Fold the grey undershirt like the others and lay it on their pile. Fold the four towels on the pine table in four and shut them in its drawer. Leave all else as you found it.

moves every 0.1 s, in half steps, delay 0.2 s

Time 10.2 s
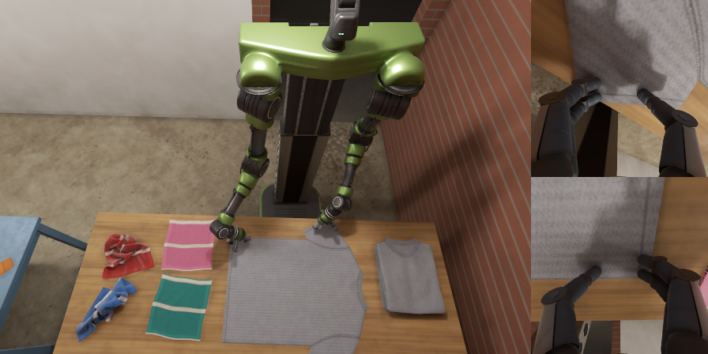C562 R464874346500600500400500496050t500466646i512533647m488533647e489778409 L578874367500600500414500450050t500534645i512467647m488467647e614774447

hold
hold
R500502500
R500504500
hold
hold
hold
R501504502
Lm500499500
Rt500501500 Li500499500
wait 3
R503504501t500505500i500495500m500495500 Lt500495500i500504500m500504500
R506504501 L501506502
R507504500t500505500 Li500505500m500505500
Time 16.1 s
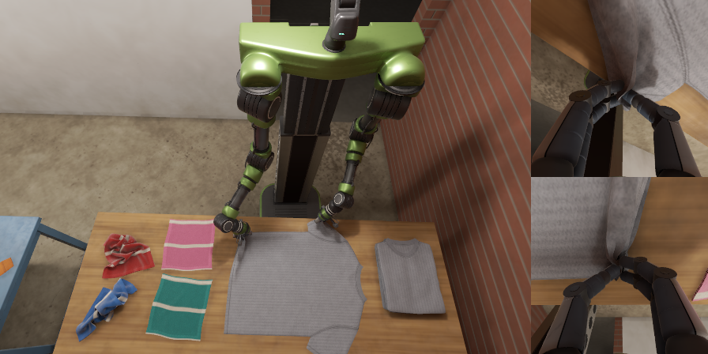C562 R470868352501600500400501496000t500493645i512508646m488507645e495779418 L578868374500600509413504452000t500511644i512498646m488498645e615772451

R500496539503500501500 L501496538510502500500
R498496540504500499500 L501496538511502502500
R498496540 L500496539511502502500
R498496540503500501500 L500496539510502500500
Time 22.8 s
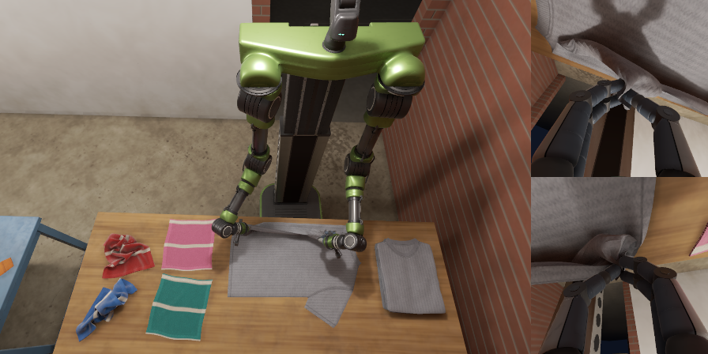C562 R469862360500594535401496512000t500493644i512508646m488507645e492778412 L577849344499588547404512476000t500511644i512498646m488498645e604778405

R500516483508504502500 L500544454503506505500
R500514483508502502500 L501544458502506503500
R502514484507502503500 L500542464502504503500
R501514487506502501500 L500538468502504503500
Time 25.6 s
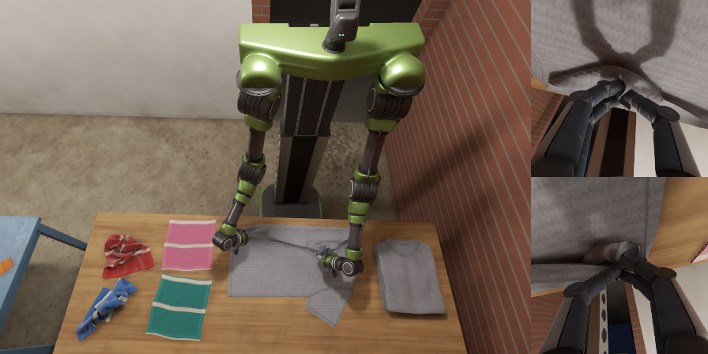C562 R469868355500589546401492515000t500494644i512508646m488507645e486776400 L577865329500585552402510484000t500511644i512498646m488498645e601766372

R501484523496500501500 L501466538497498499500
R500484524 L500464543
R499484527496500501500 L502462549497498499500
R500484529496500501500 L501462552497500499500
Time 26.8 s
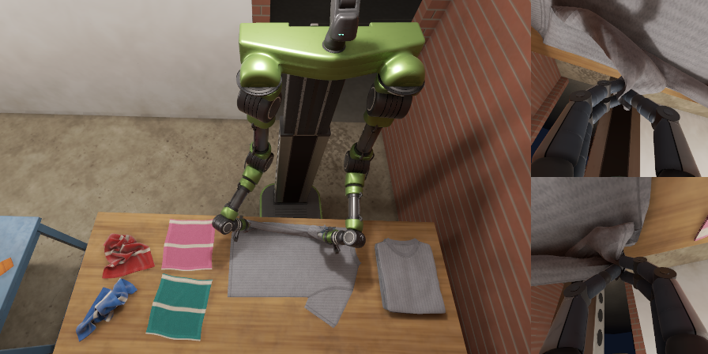C562 R469861368500592539401493516000t500494644i512508646m488507645e494779417 L577849352500588547402509482000t500511644i512498646m488498645e605778411

R501496526496500501500 L502482574496498498500
R500498514498500501500 L502484578
R501500504504502502500 L501484579497498499500
R500502493508502502500 L501486577497498499500
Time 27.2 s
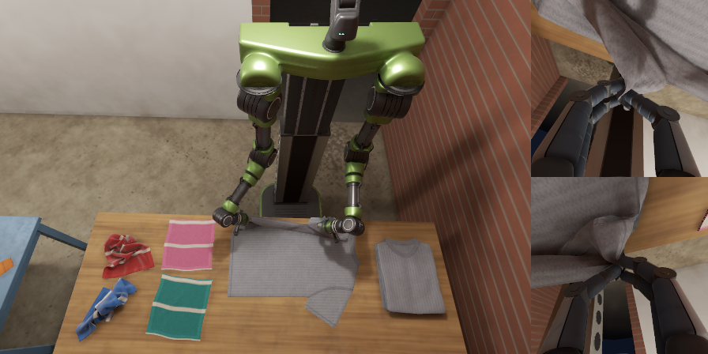C562 R469861373500594535402494516000t500494644i512508646m488507645e498778422 L578846364500589545402510481000t500511644i512498646m488498645e606778424

R500502486509504503500 L502488567496498498500
R499504481510504500500 L501490552496498498500
R500504478510504500500 L502494535
R499506474510504500500 L501500512503498501500
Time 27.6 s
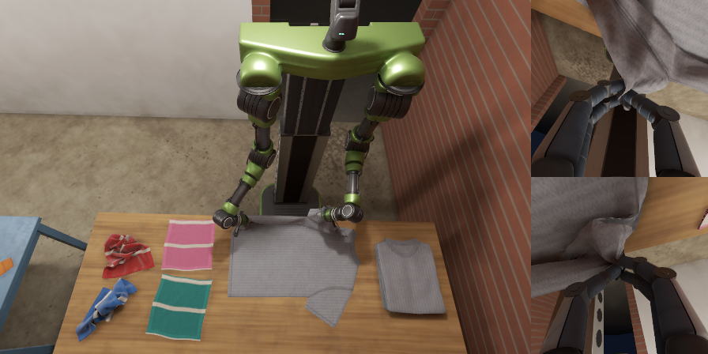C562 R469861372499592539402492517000t500494644i512508646m488507645e497778421 L578843376501590543403511479000t500511644i512498646m488498645e609776438

R500506471509504503500 L500504490508500502500
R501506473509504503500 L499510467511500502500
R501506473511504502500 L498516451513502501500
R500506476510504500500 L499522438513502501500
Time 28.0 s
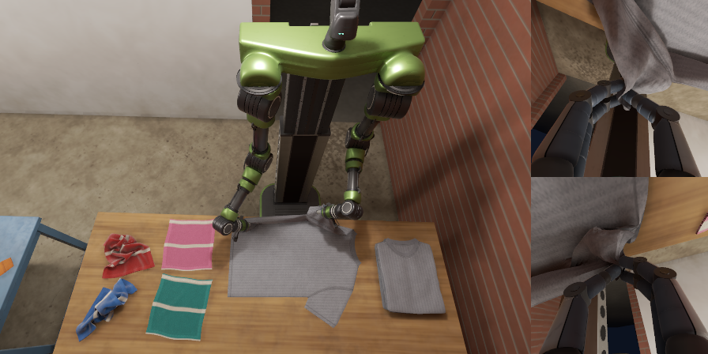C562 R469862368499589545402490519000t500494644i512508646m488507645e493778415 L578843378500589545403511479000t500511644i512498646m488498645e609776441

R500506478510504500500 L499526431513502501500
R499506481508504502500 L498526426511502502500
R502506484509504503500 L498528426511502502500
R502506484509502503500 L499528431511502502500
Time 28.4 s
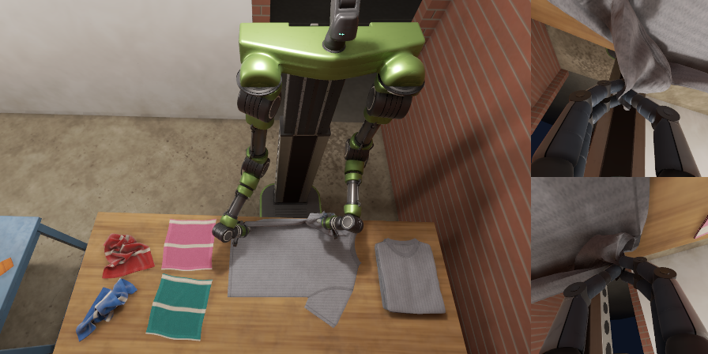C562 R469863364500586551403488521000t500494644i512508646m488507645e490778409 L577847367500585552403512481000t500511644i512498646m488498645e607778427

R502506484511502502500 L501530437511502502500
R500508486511502502500 L501530441510502500500
R500508486511504502500 L500532447510502500500
R501510487509504503500 L500534450510502500500
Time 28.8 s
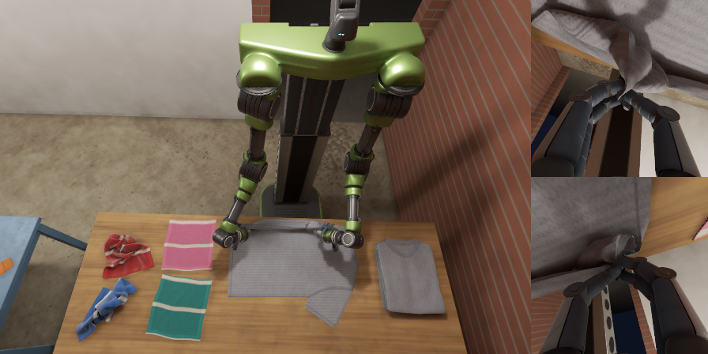C562 R469865361499583556403485521000t500494644i512508646m488507645e487777403 L577852355500581558402512483000t500511644i512498646m488498645e604778410

R500508486508504502500 L500534454511502502500
R502508489508502502500 L501534456508502502500
R500506490508502502500 L502532460508502502500
R502506492508502502500 L500530464507502500500
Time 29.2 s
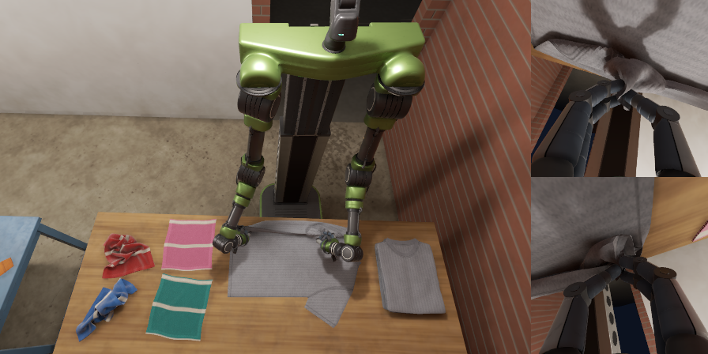C562 R469866358499579561404482522000t500494644i512508646m488507645e485775396 L577858347500577564402512485000t500511644i512498646m488498645e603775393

R500506493507502503500 L500528468506502501500
R500504493506502501500 L499524474506502501500
R499504496506502501500 L502518482
R501502497
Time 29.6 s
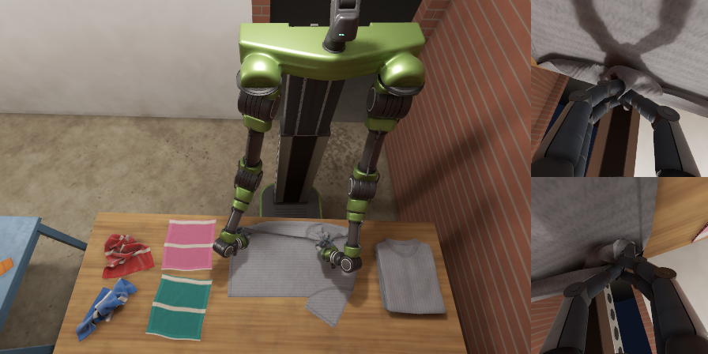C562 R469868356499576565404480522000t500494644i512508646m488507645e482773390 L577864340500574567402513487000t500511644i512498646m488498645e601768375

L503502501500500500500
hold
hold
hold
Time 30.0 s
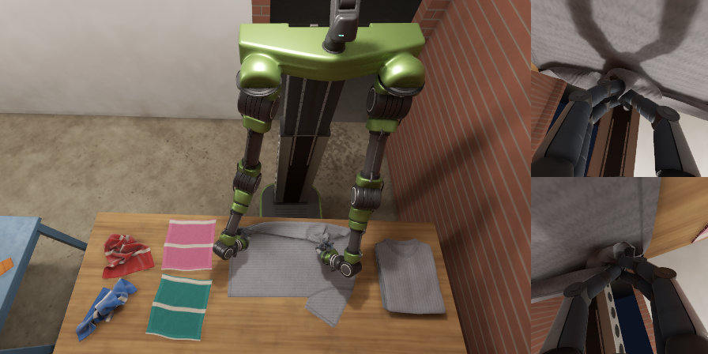C562 R469868356500575567405480522000t500494644i512508646m488507645e481772387 L577866338500573568402512487000t500511644i512498646m488498645e600759361

hold
hold
hold
hold
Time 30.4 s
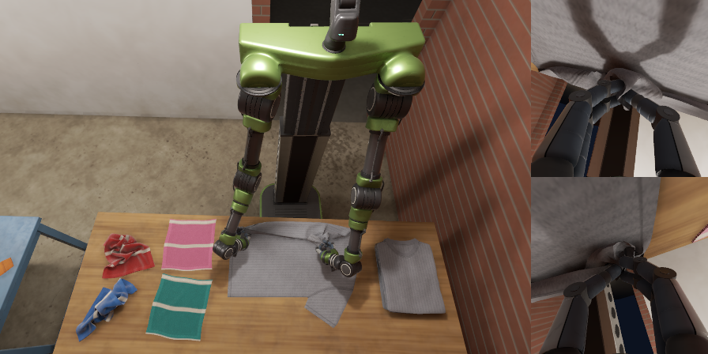C562 R469868356500575566405480522000t500494644i512508646m488507645e481772387 L577866338500573568402512487000t500511644i512498646m488498645e600758360

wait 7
Rt500520488i500485492m500485493 Lt500479488i500515491m500514492
Rt500502497i500500498m500501499 Lt500496497i500497498m500496499
Rt500480501i500518501m500519501 Lt500516501i500477501m500476502
Rt500474502i500524501m500523501 Lt500523501i500470501m500470501
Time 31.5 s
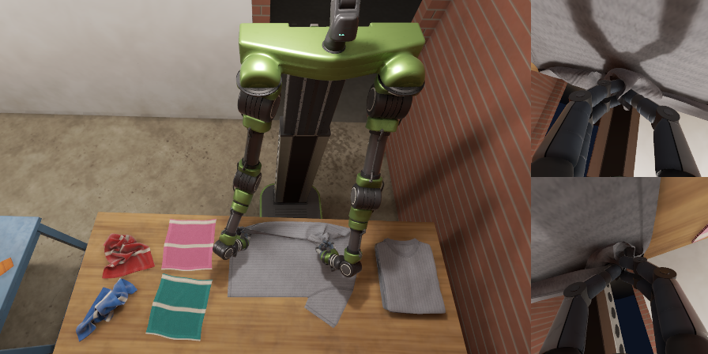C562 R469868356500575566405480522000t500494644i512508646m488507645e481772387 L577866338500573568402512487000t500511644i512498646m488498645e600759360

Rt500471502i500524501m500525501 Lt500526502i500470501m500471501
Rt500484500i500514500m500514500 Lt500514501i500484500m500484500
Rt500494500i500505500m500506500 Lt500505500i500494500m500494500
Rm500501500
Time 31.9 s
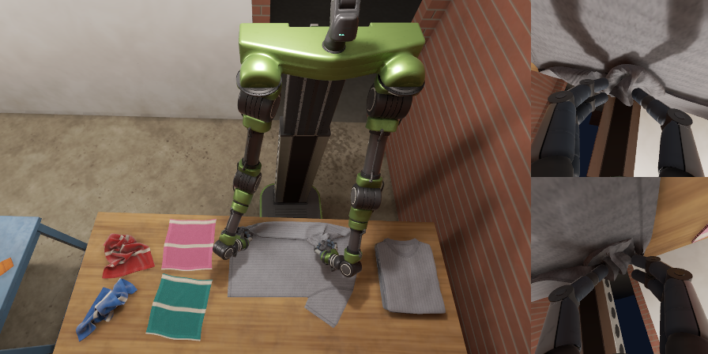C562 R469868356500575566405480522039t500471646i512528647m488527647e481772387 L577866338500573568402512487040t500530645i512472647m488473646e600759360

Lt500499500
Li500501500
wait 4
R497498492497500499500 L501498497496500501500
R489496476490498500500 L504496488491500501500
R481494457482496498500 L506496477484500501500
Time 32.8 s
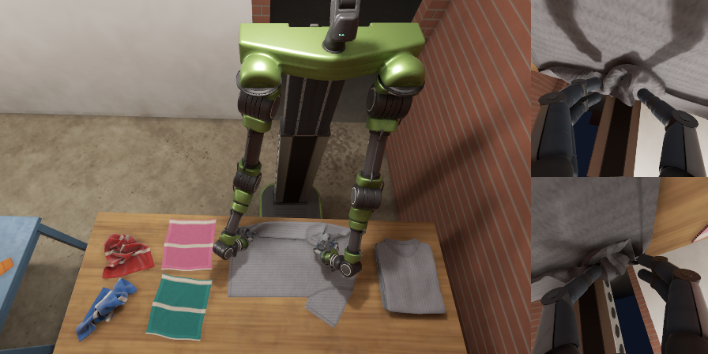C562 R469868356500575566405480522051t500466646i512533647m488533647e481772387 L577866338500573568402512487050t500534645i512467647m488467646e600759360

R481488447472496497500 L507494464477500501500
R483476444464496497500 L507488454468500500500
R490462449460498498500 L503478445466498499500
R493450454458500499500 L502466443463496499500
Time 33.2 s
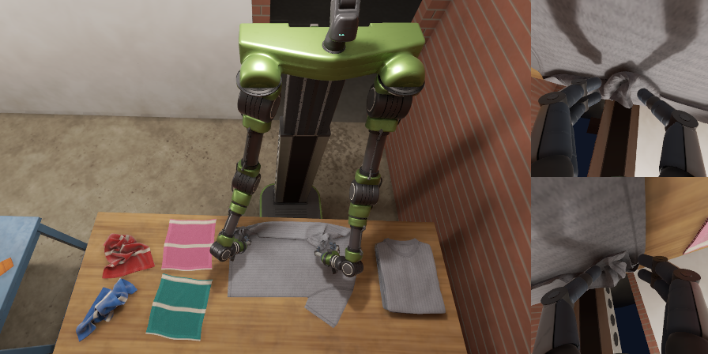C562 R466867348499582557404483523051t500465646i512533647m488533647e480772386 L578866333500579561402511486050t500534645i512467647m488467646e601764367

R496444459457502500500 L502452446462494497500
R496440459457502500500 L503444454462492497500
R497440461457504500500 L501442463462492497500
R497438461457504500500 L501440470463490499500
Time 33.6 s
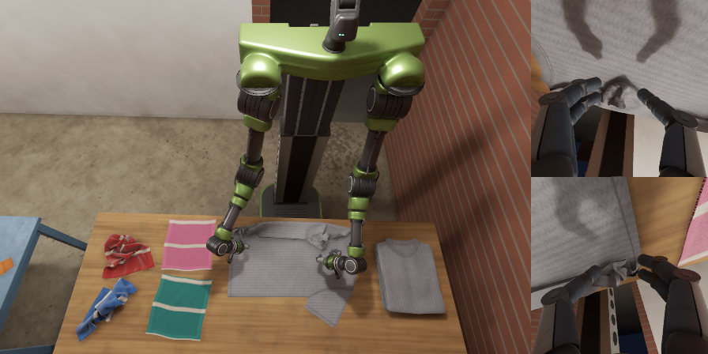C562 R464860339500593536404490526051t500465646i512533647m488533647e484775395 L578860323500591542402508482050t500534645i512467647m488467646e602770379

R497438463457504500500 L500438476464490497500
R497436463457504500500 L501436480466490499500
R499434467456504499500 L500434483464490497500
R499434470457506500500 L501432487466490499500
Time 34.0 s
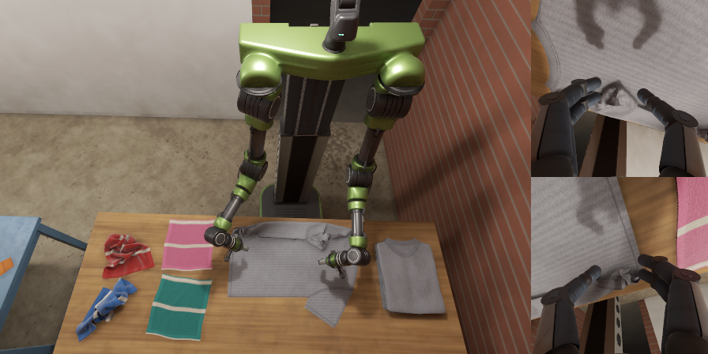C562 R463849332500599511405497530051t500465646i512533647m488533647e488777404 L578850317499598521403505475050t500534645i512467647m488467646e603775392

R498434472458506499500 L502432492466490499500
R500442476464504500500 L501438497468490500500
R499450481471502500500 L500448500474492498500
R502466489478502500500 L501462502483494500500
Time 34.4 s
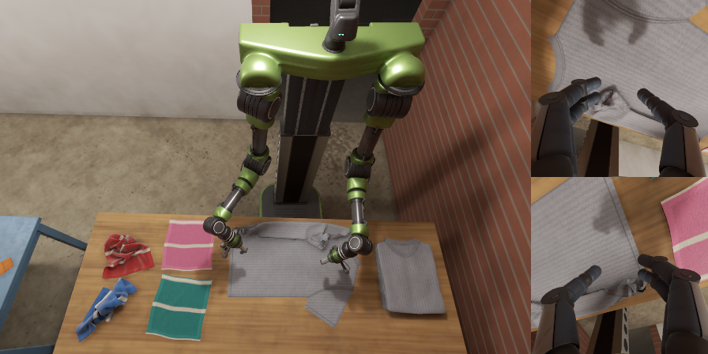C562 R463838326500599486406505533051t500465646i512533647m488533647e491778412 L578838314499600501405500469050t500534645i512467647m488467646e604777403

hold
R502494499
hold
hold
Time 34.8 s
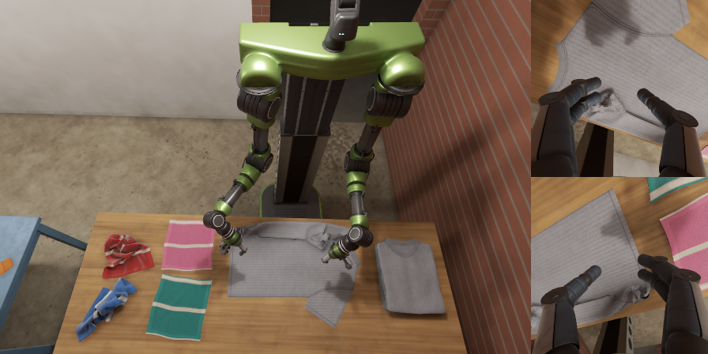C562 R463833323500597474406509533051t500465646i512533647m488533647e494778416 L578833314500600491406497465050t500534645i512467647m488467646e605778410

hold
hold
hold
L501498504
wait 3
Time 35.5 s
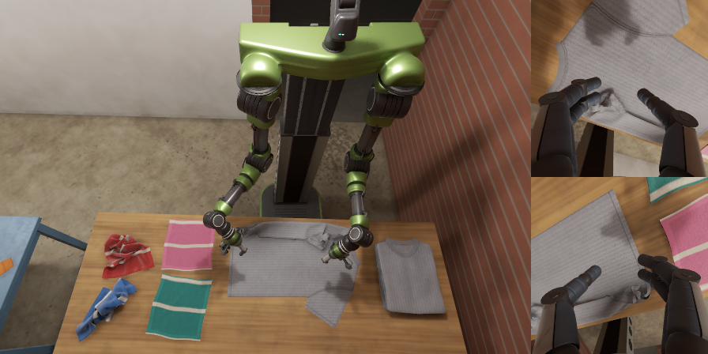C562 R463833323500597474406509533051t500465646i512533647m488533647e494778416 L578832314500600491406497465050t500534645i512467647m488467646e605778410

R512502507501498502500t500504500i500496500m500496500 L501502509499502498500t500496500i500504500m500504500
R523504513503498501500t500512500i500488500m500488500 L502504518t500488500i500512500m500512500
R540510519503496501500t500512500i500488500m500488500 L503510529499504498500t500488500i500512500
R551512526504496499500t500512500i500488500m500488500 L503514539498504501500t500488500i500512500m500512500
R565518531506494501500t500503500i500499500m500499500 L503518547497506499500t500495500i500504500m500504500
